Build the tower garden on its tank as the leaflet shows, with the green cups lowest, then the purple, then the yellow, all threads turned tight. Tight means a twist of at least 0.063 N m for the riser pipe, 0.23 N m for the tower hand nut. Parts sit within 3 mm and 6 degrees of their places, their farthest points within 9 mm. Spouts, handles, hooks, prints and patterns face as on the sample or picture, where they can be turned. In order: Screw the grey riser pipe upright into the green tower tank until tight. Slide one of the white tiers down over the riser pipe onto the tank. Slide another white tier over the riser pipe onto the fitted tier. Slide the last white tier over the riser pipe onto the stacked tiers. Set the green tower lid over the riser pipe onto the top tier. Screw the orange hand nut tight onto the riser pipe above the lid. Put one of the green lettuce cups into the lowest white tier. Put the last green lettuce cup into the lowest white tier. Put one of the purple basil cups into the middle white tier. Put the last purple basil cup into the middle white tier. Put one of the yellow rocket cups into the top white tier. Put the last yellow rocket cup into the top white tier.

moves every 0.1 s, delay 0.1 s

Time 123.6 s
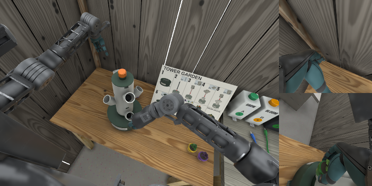C552 R502647321480585548419513442040t515514624i524569625m507570625r490542556e589593249 L446634436531594483546470417096t516517620i521392623m504388623r488388619e401598343

R485501502
hold
hold
R501500500501500500500
hold
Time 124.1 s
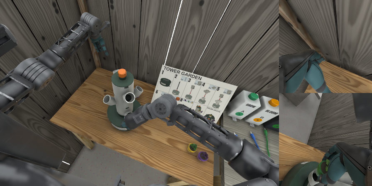C552 R496647322478582552420515442040t515514624i524569625m507570625r490542556e588595252 L446634436531594483546470417096t516517620i521392623m504388623r488388619e401598343

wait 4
R501501500
hold
hold
hold
R499505505500499501500
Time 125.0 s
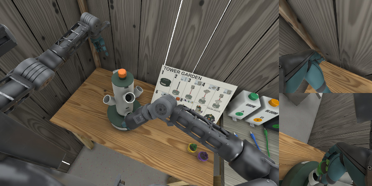C552 R496647322478582553420516442040t515514624i524569625m507570625r490542556e589595252 L446634436531594483546470417096t516517620i521392623m504388623r488388619e401598343

R499510510500499502500t502516498m499491497r500501499e498502509
R498512511500499502500e497505510
R498511511501499501500e497507509
R497511509
R496510507
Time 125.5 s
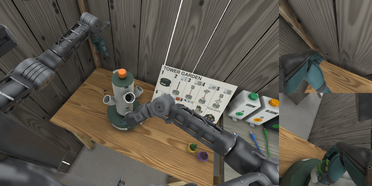C552 R495653327475581553420514441040t516515624i524569626m506570625r490543555e587598257 L446634436531594483546470417096t516517620i521392623m504388623r488388619e401598343

R497509506
R498507504t500515498
R500504502
hold
hold
hold
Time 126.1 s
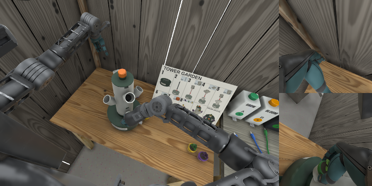C552 R494656329475581553420514441040t516514624i524569625m506570625r490543555e586600258 L446634436531594483546470417096t516517620i521392623m504388623r488388619e401598343

Rt500508499i499497499m500495499
R500500500t499500500i500499500m500499500
Rt500498500i500502500m500502500
Rt500496500i500504500m500504500
Rt500491500i500516500m500513500r500499503
R500497499t499486500i500521500m500519500r500499505
R503486491t499493500i500516500m500515500r500499505
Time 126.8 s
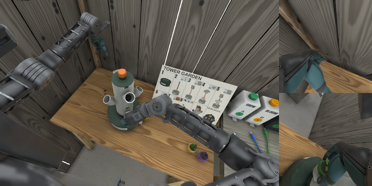C552 R494656329475581553420514441057t516507625i524580626m506579625r490543557e586600258 L446634436531594483546470417096t516517620i521392623m504388623r488388619e401598343

R510477483499500500500r500499505
R524480479495498498500t500502500i500501500r500499505 Li500496498
R537489479491496496500r500499504
R545501484489495495500r500499503
R548511487489495495500
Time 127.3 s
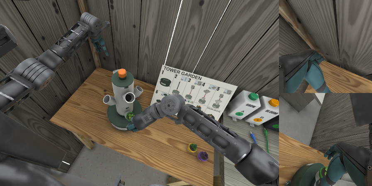C552 R507648319477586545423512437073t515503625i524591626m506591625r490541565e589593248 L446634436531594483546470417096t516517620i521392623m504388623r488388619e401598343

R548516489489495495500
R549518489489496495500
R548518488490496495500
R548518488491496495500
R548517488492496495500
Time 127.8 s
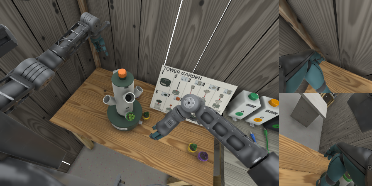C552 R533657312481595526430505429073t515503625i524591626m506591625r490540566e590590241 L446634436531594483546470417096t516517620i521392623m504388623r488388619e401598343

R548517487492496495500
R548516486493496495500
R548515485493496495500
R548515484494497495500
R547515483494497495500
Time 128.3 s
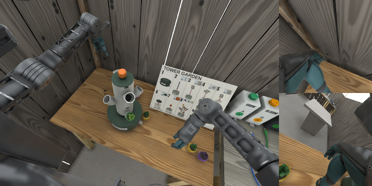C552 R560666304488599511435501424073t515503625i524591626m506591625r490540566e590589238 L446634436531594483546470417096t516517620i521392623m504388623r488388619e401598343

R547514482495497495500
R547514482496497495500
R546516481496497495500
R543518481496498495500
R532521485497499496500
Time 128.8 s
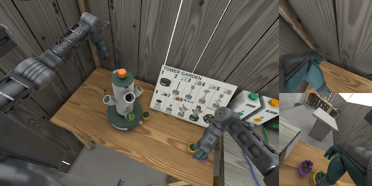C552 R589675293497600501440499420073t515503625i524591626m506591625r490540566e590590236 L446634436531594483546470417096t516517620i521392623m504388623r488388619e401598343

R521522490498499497500
R510514495e500501503
Re500498501
hold
R499500500500500499500
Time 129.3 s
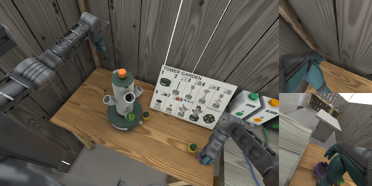C552 R595681290499600499440499420073t515503625i524591626m506591625r490540566e590591238 L446634436531594483546470417096t516517620i521392623m504388623r488388619e401598343

hold
R500500500
R500501500t500504500i500497500m500495500
R500507499
R499513497t500504500i500497500m500495500
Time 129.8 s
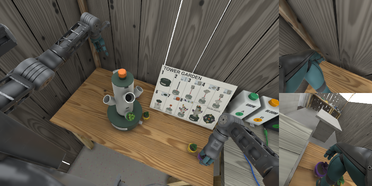C552 R594682290500600500440500420069t515505625i524589626m506588625r490540566e590591238 L446634436531594483546470417096t516517620i521392623m504388623r488388619e401598343

R499515498t500504500i500496500m500495500
R500513500t500504500m500495500
R500507500t499504500i500496500m500495500
Rt499504500i500496500m500495500
Rt500504500i500496500m500495500
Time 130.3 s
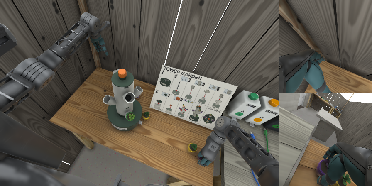C552 R594688289500600500440500420055t515511625i524583626m506580625r490540566e590593239 L446634436531594483546470417096t516517620i521392623m504388623r488388619e401598343

Rt500504500i500496500m500495500
Rt500504500i500495500m500495500
Rt500504500i500495500m500495500
Rt500504500i500495500m501495500
Rt500499500i500494500m501500500
